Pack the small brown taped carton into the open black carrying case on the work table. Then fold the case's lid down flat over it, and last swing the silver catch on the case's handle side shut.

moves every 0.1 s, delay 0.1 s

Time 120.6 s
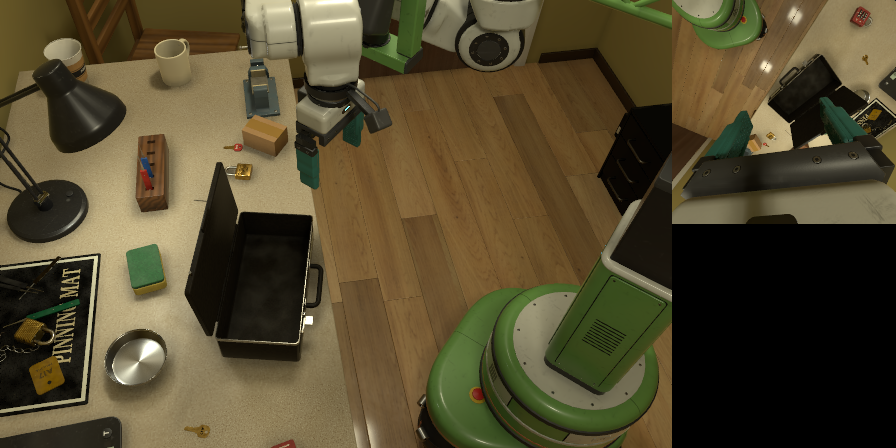C552 R497669407500600500441500420094e477629485

hold
R500509500
R500523501
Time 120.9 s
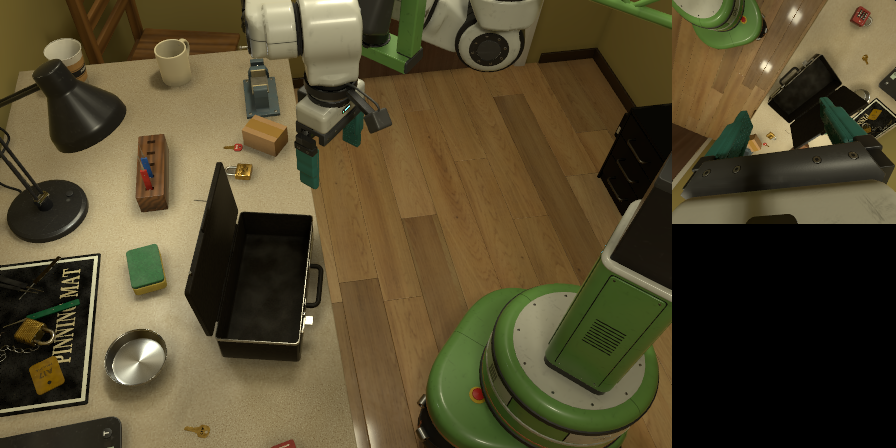C552 R497671407500600500441500420094e477630485

R498536506500499500500
R496543512
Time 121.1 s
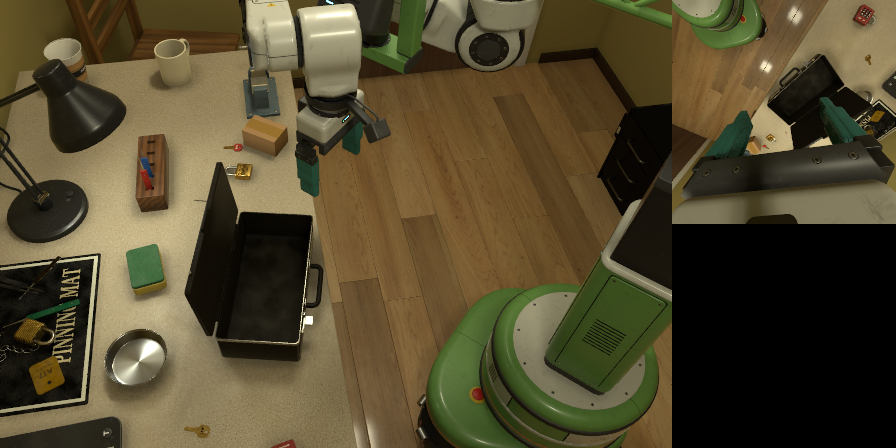C552 R496680408500600500441500419094e476634486

R492544521500498500500
R489542529
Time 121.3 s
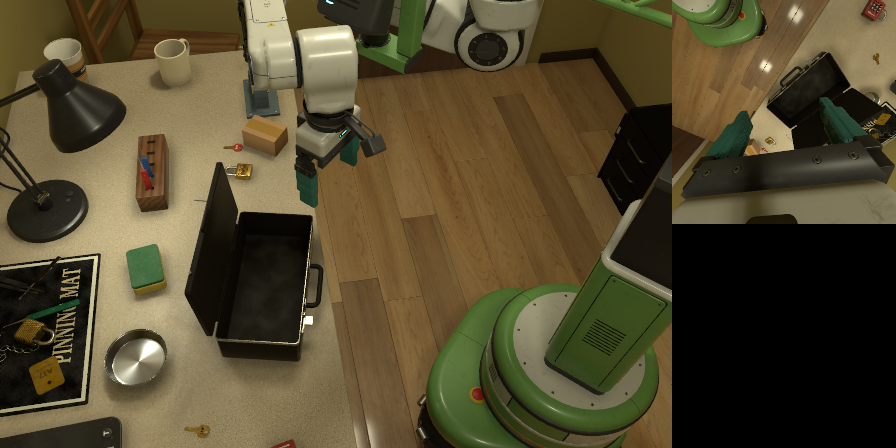C552 R494689413500600500442500418094e475640491

R486536537500499500500
R485529541500498500500
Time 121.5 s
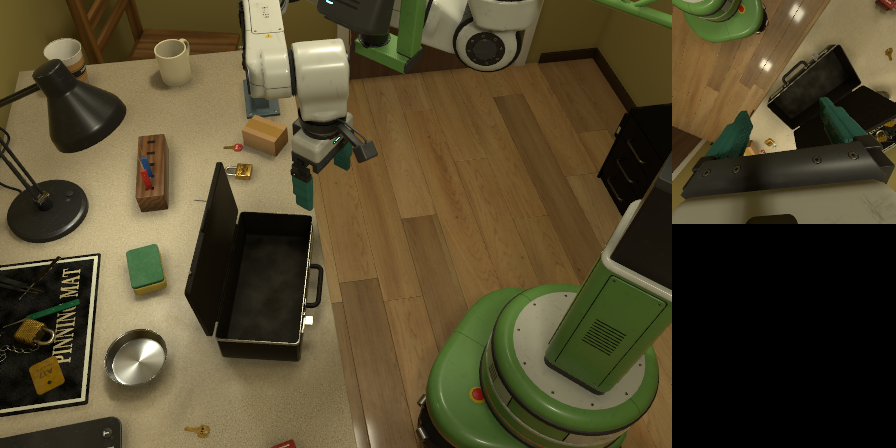C552 R492695419500600500443500418094e476645500

R484523545
R483520547500498500500
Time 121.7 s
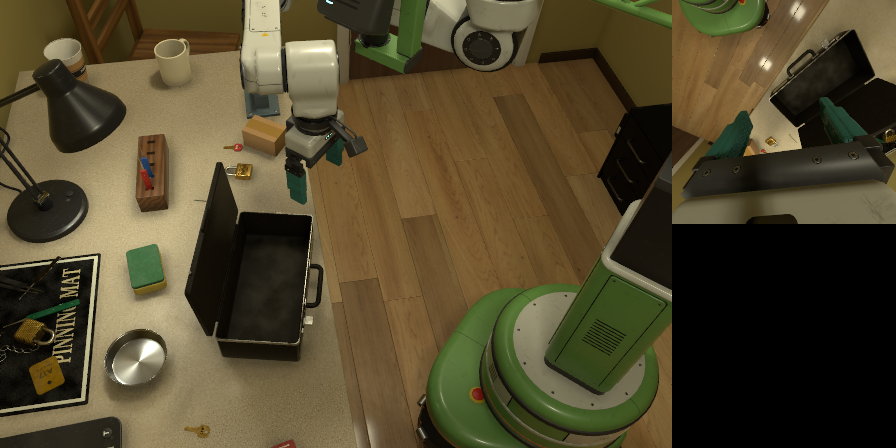C552 R489700429500600500444500417094e479649510

R483519547500498500500
R483519547501498500500
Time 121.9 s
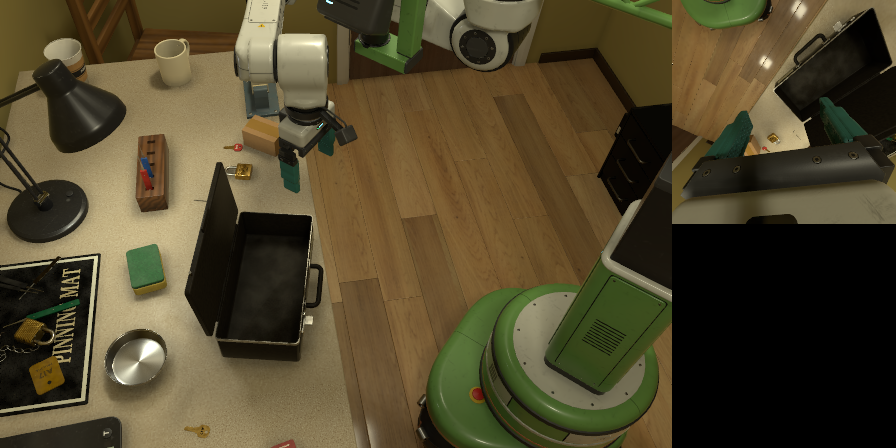C552 R484705441500600499446499416094e483653521

R483519547501498500500
R482519547500498500500
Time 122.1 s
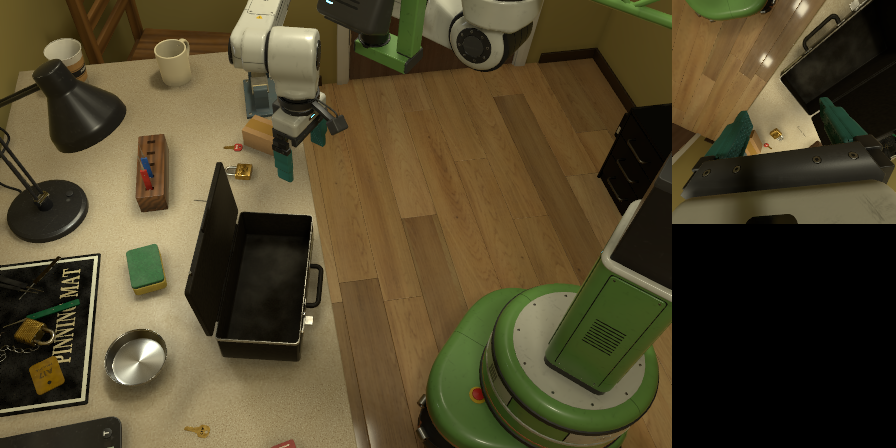C552 R482708449500600500447500415094e489656530

R482518547500498500500
R483519547501498500500
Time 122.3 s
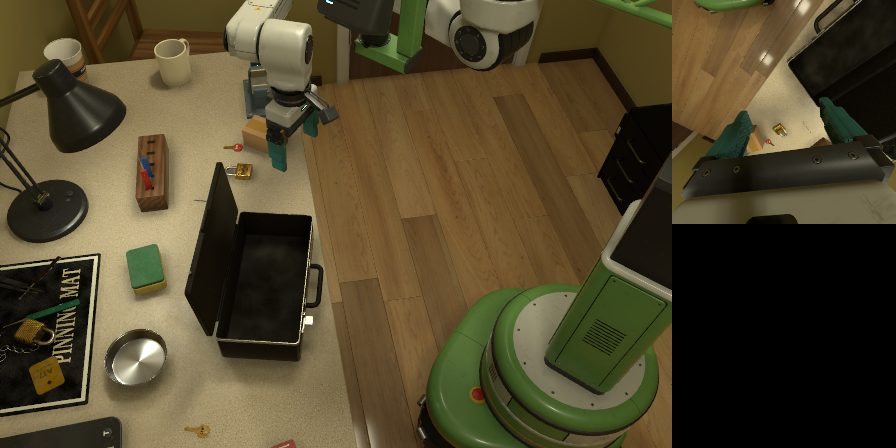C552 R477713461500600499448500414094e496659539

R483519547501498500500e532516532
R483519548500498500500
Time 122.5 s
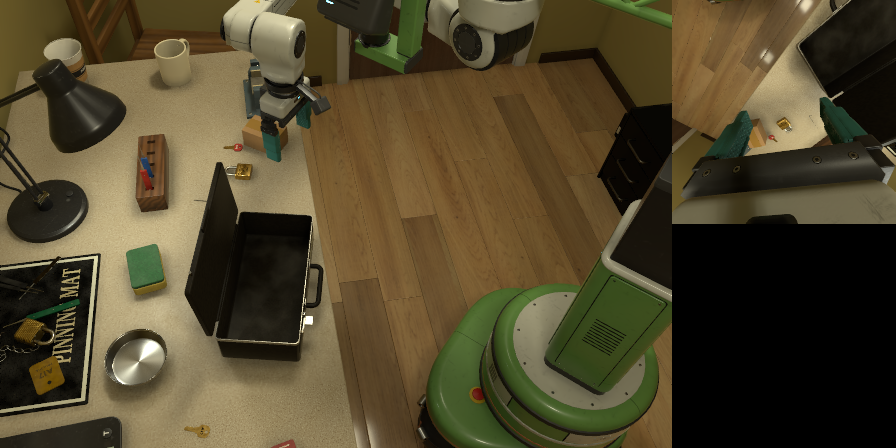C552 R474717469500600500449500414094e502662546

R483519547500498500500
R482519547
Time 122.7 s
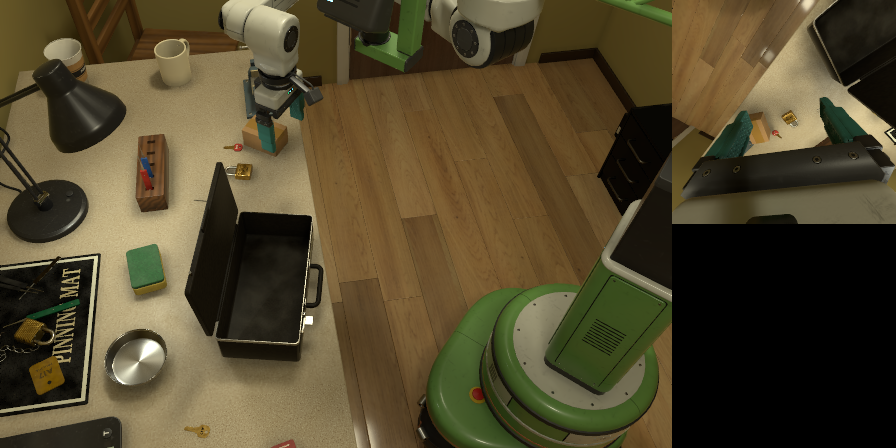C552 R471721479500600499451500413094e509665551

R482519547501499500500
R483519547501498500500
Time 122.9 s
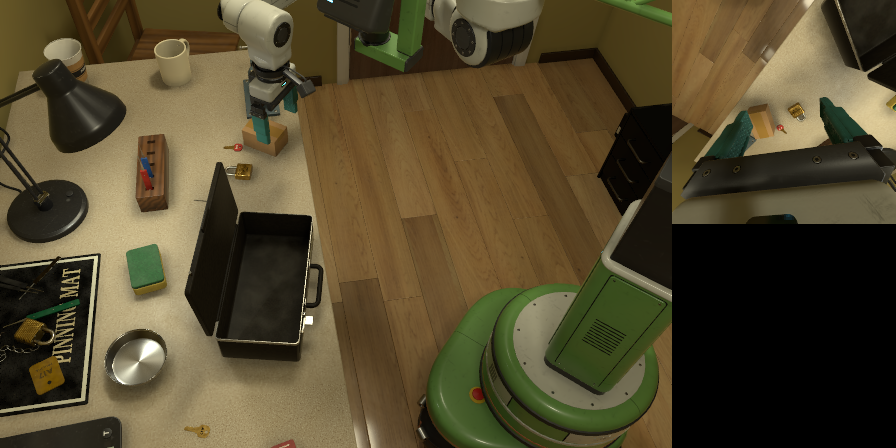C552 R466726491501600500452500412094e515667555

R483520546
R483522546500499501500
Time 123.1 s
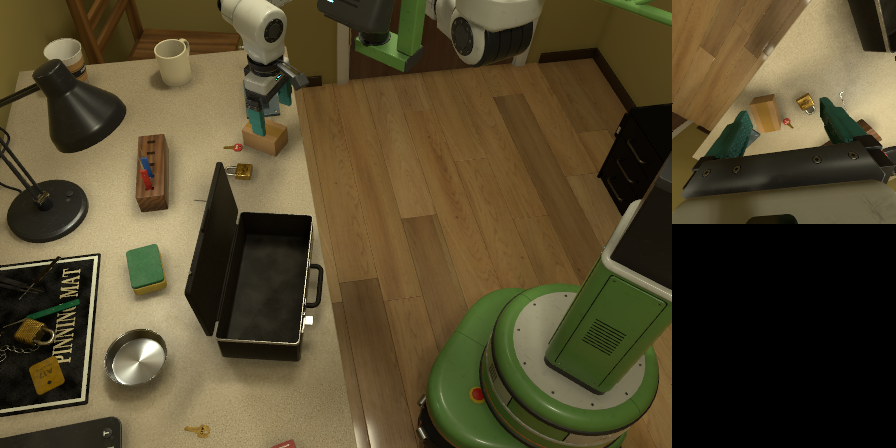C552 R462730501501600500453500412094e520668558

R485526543500499501500
R486530539
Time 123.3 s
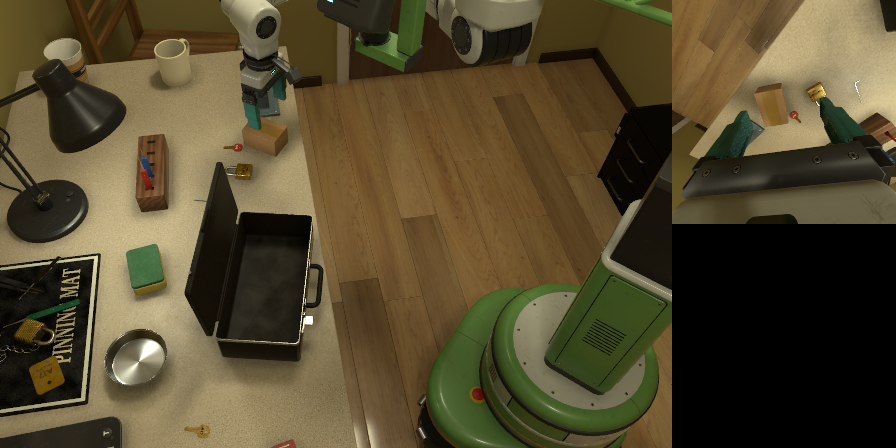C552 R460735508500600500453500412094e524670559

R489532529e508520501
R493532518e504520499
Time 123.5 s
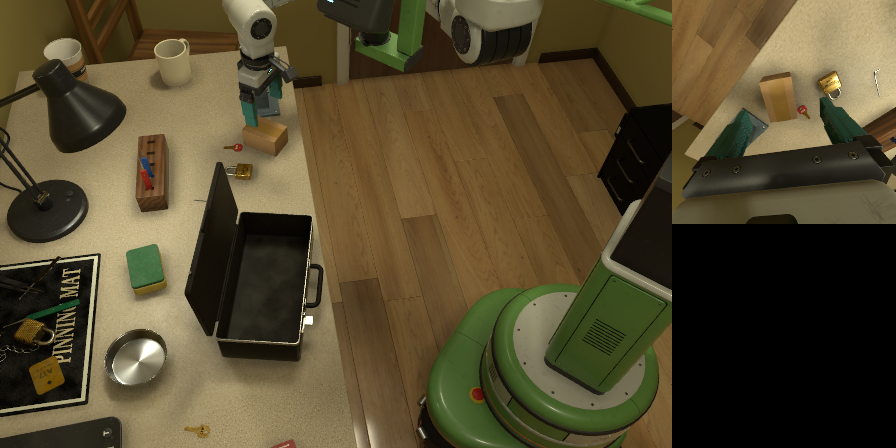C552 R457741515500600500454500411094e526674560

R497523507
R499509502
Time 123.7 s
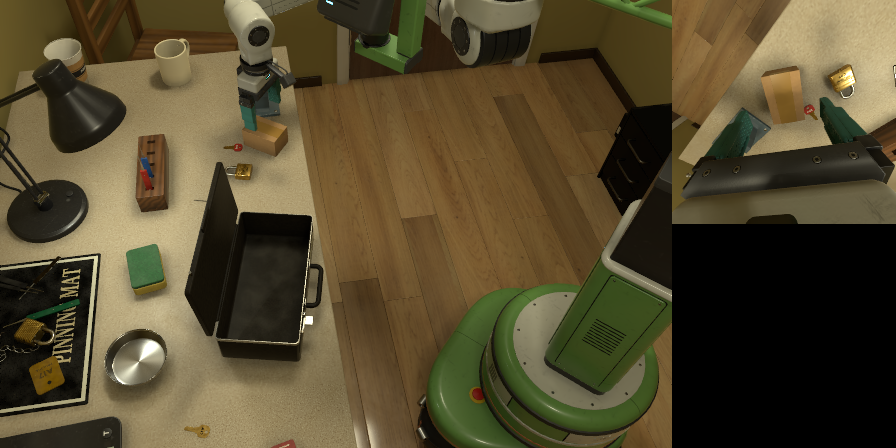C552 R457747517500600500454500411094e526677559

hold
hold
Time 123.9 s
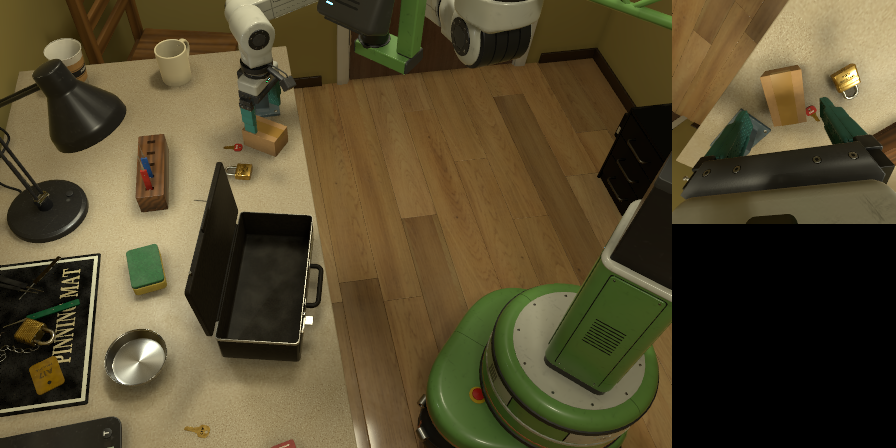C552 R457747517500600500454500411094e526678560

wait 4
R500511499
R500523499
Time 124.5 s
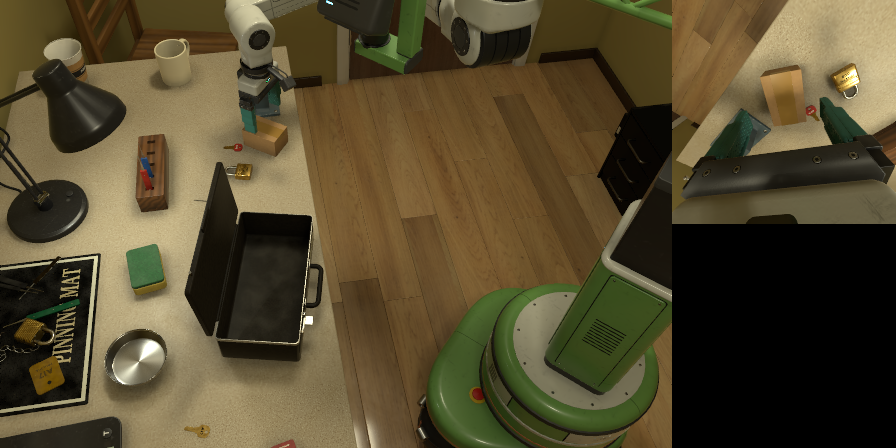C552 R457749517500600500453500411094e526678559

R500531498
R500532498
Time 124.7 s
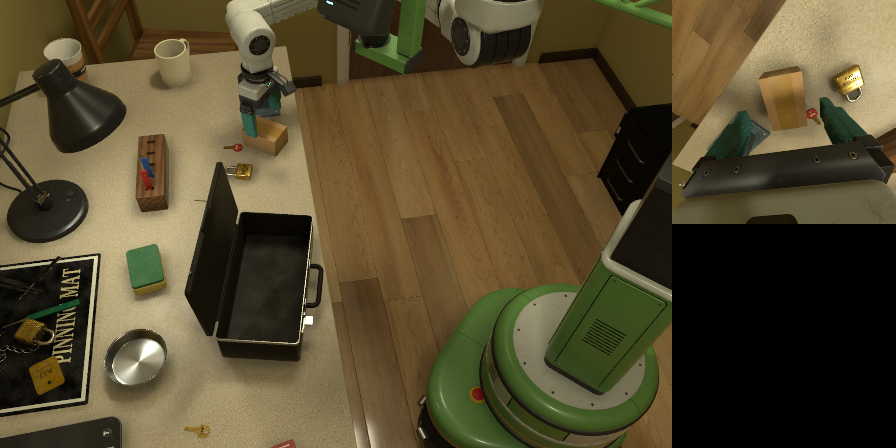C552 R457755517500600500454500411094e526682558

R499529499
R500522500
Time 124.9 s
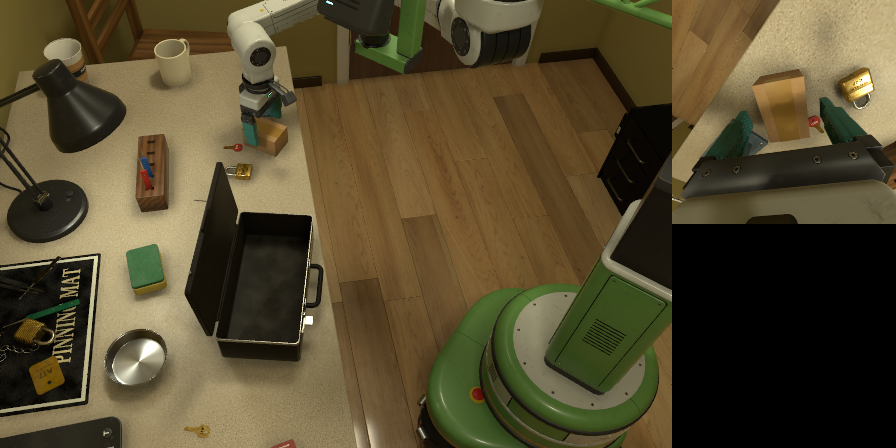C552 R456761516500600500454500411094e525685557

R500511500
hold
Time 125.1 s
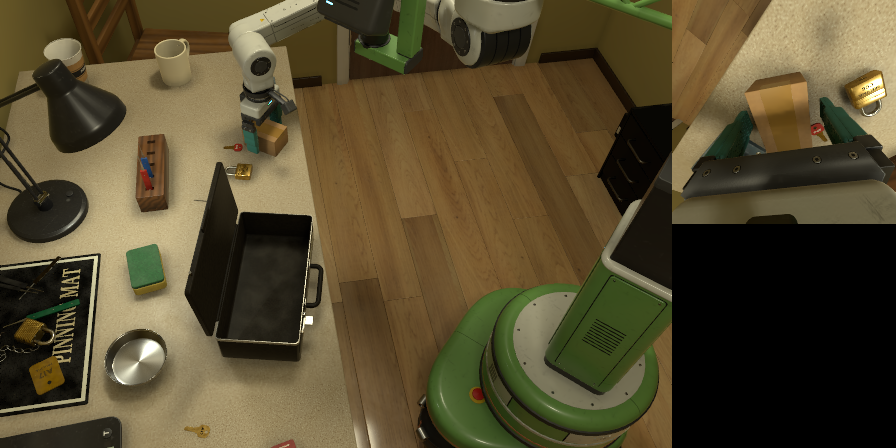C552 R456765516500600500454500411094e525686557

hold
hold
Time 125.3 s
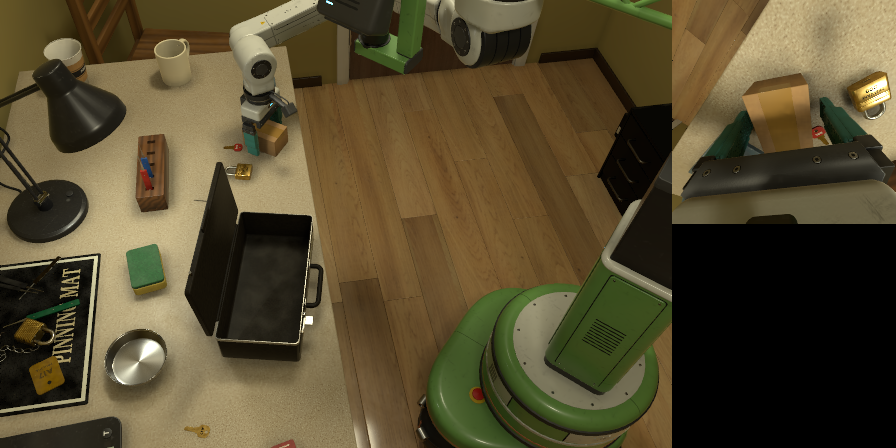C552 R456765516500600500454500411094e525686557

R500500500500500500467
hold
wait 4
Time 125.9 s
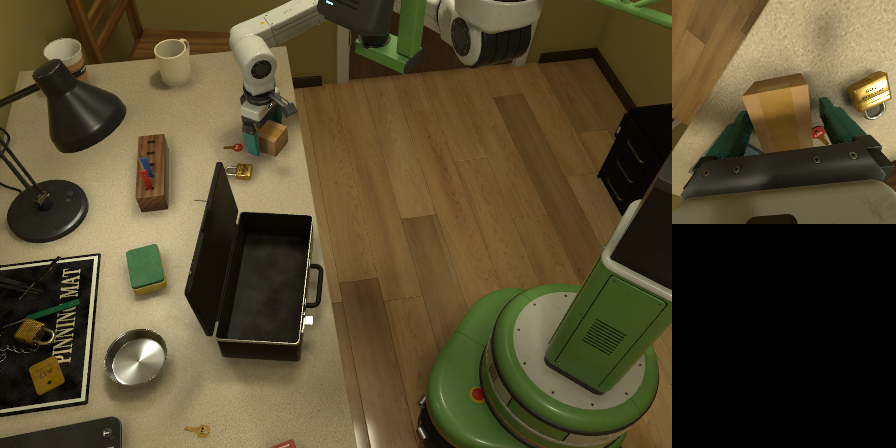C552 R456765516500600500454500411080e525686557

hold
hold
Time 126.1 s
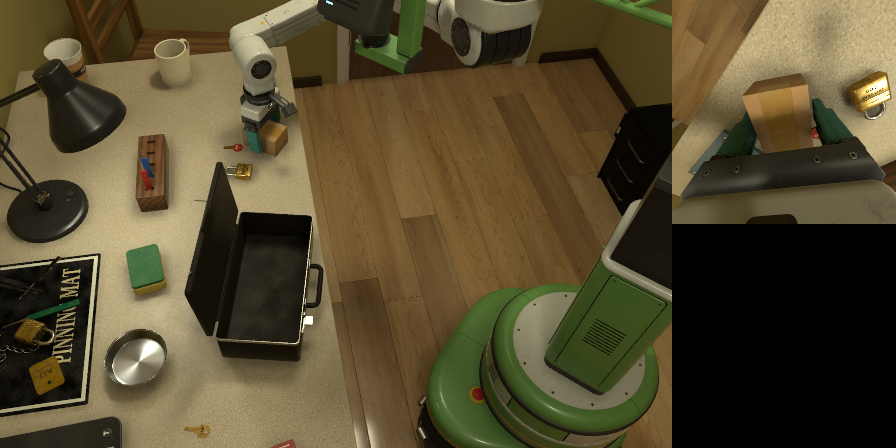C552 R456765516500600500454500411066e525686557

hold
hold
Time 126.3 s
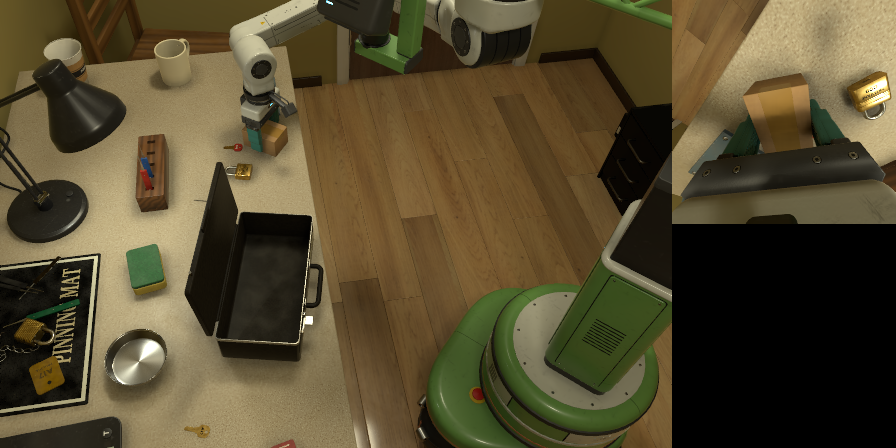C552 R456765516500600500454500411063e525686557

R501492500500500500497
R503480499
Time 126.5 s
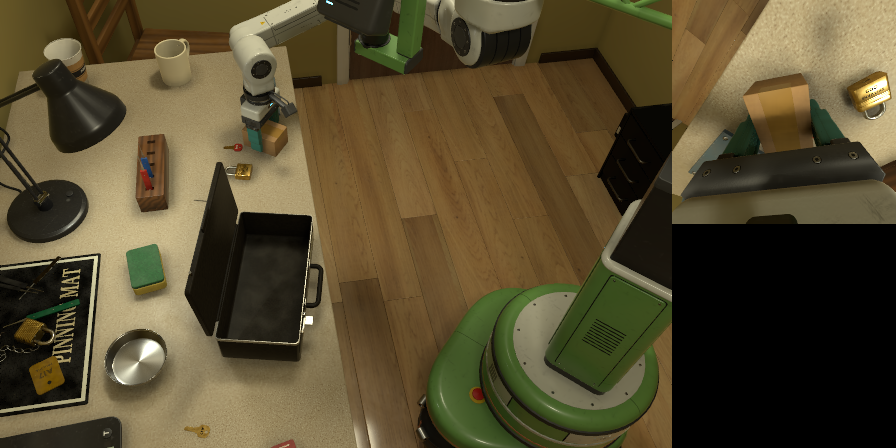C552 R456764516500600500454500411063e525686557

R504467495500502500500e502486505
R506457490499507500500e502484505
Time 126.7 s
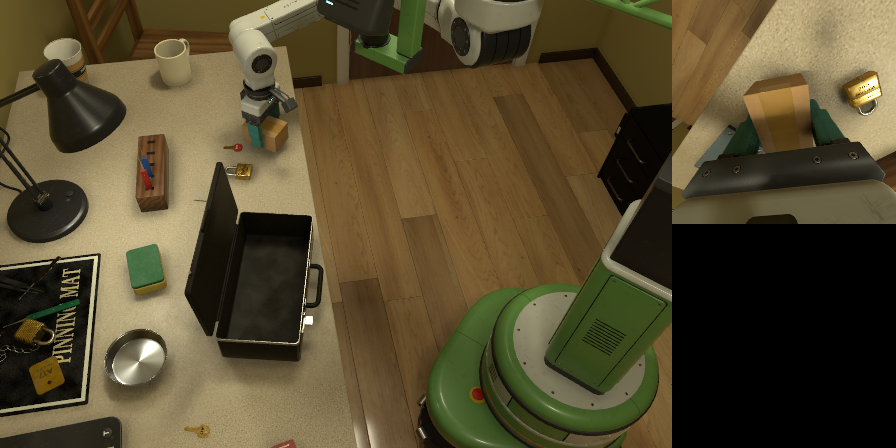C552 R457755515500600500452500413063e526683558

R507454480499512501500
R507457469499515502500
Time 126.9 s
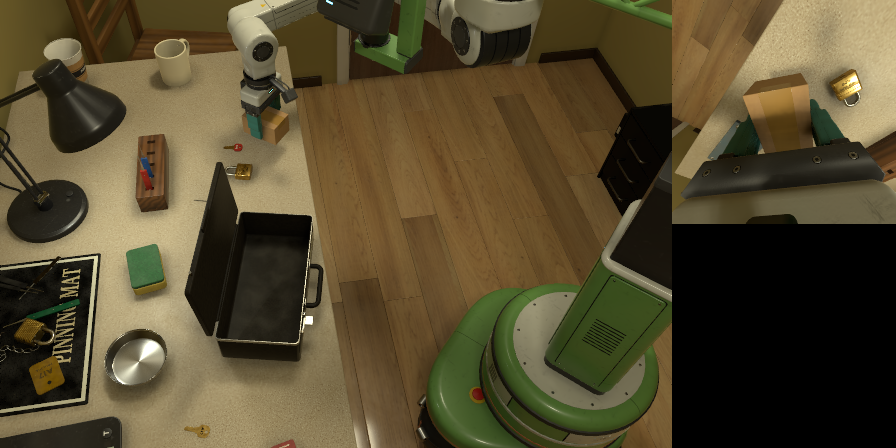C552 R459748512499600499445499416063e526679559

R506466459499516502500
R506476453499517501500
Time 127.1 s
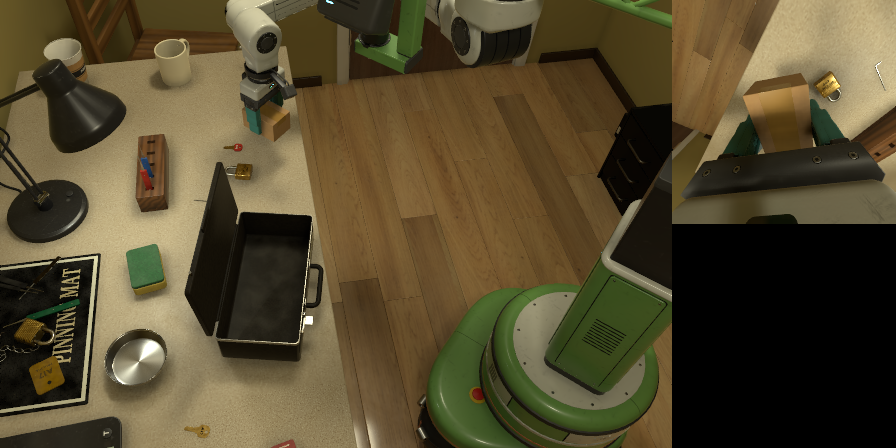C552 R460740503497600499436497423063e523676558

R506486449499519501500
R505494448499519502500e472508481
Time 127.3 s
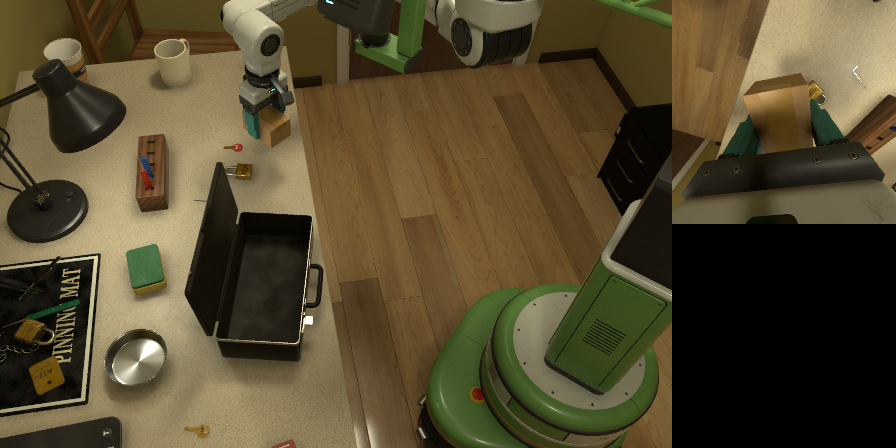C552 R461737493496600499426496433063e517676555

R504499449499519502500
R503500450499519502500
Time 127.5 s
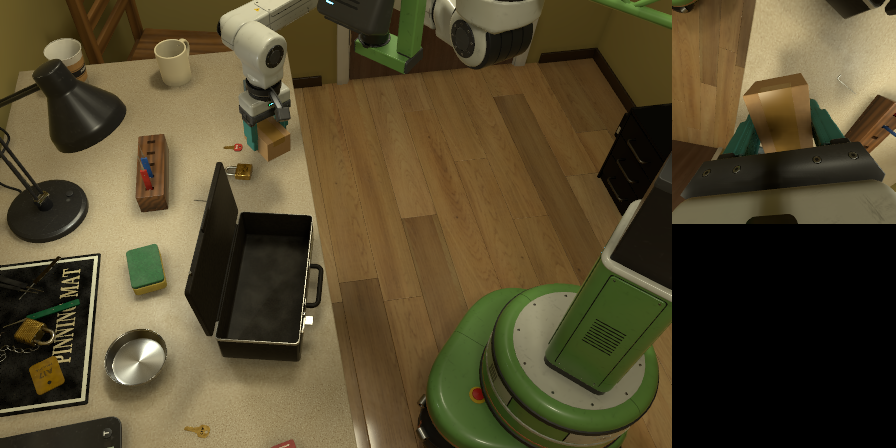C552 R462737479494600499416494446063e511678551

R504501451499519502500
R504501451498519502500
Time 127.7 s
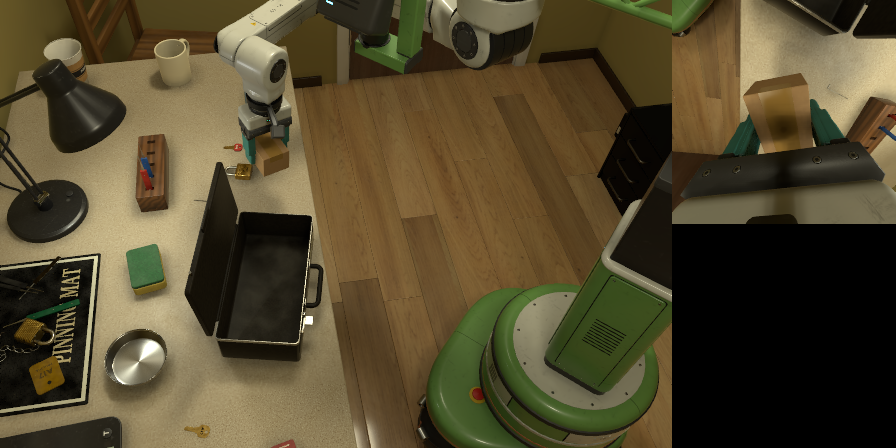C552 R463737472493600499411493455063e505679545

R504501450498519502500e471512466
R504501448499519502500e469512460
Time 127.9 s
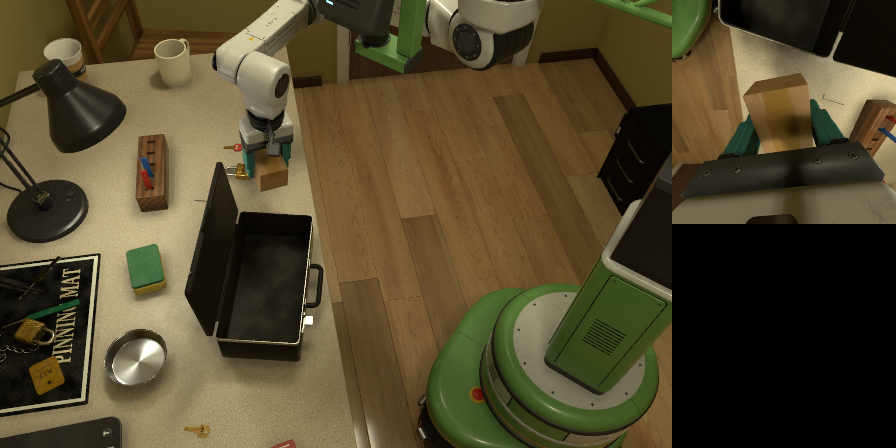C552 R463737461492600499406492468063e498682538

R504501447499518503500e470511457
R504501446499518503500
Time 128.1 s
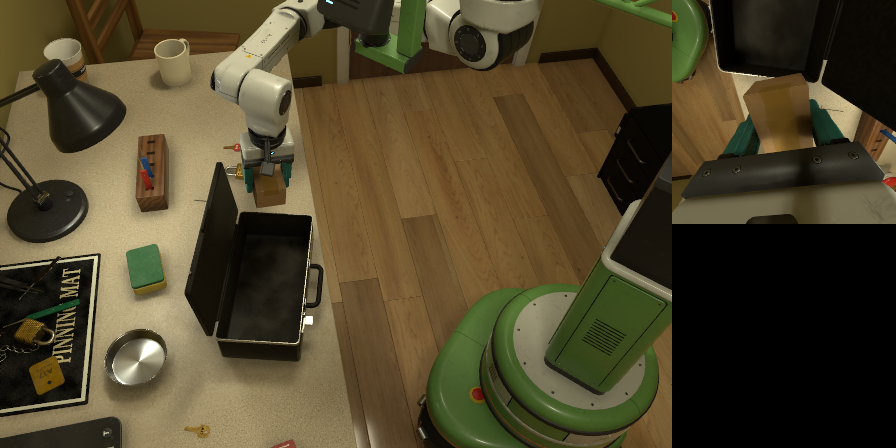C552 R464738447489599500402489485063e492684529

R504501445499517502500
R504501445499515502500
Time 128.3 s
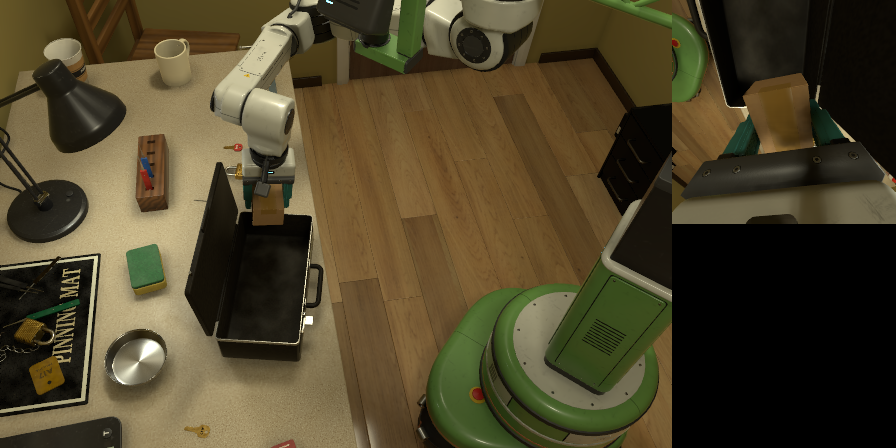C552 R465738435488599501401488497063e486685519

R504501450499512502500
R504500459499508501500
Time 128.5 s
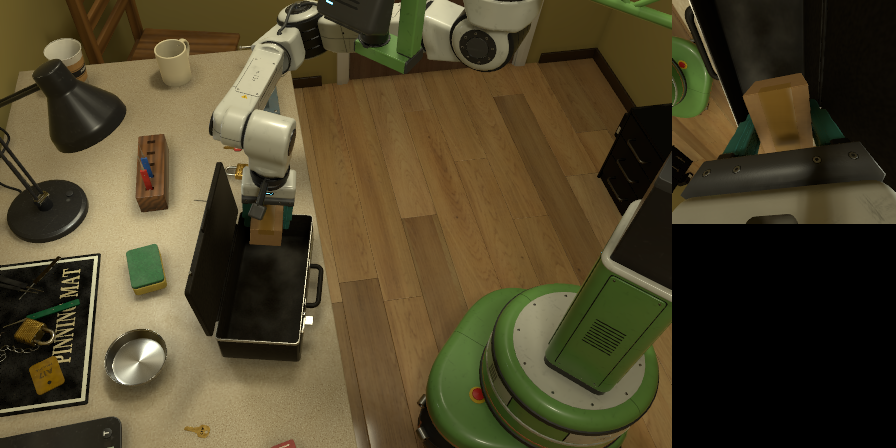C552 R466738425487599501401487505063e481686508

R503500472
R501500487499501500500
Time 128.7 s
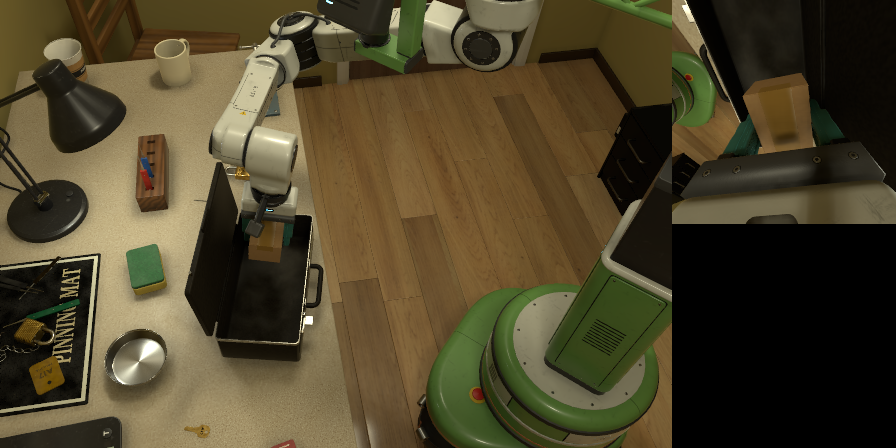C552 R466738420487599501401487507063e479686502

hold
hold
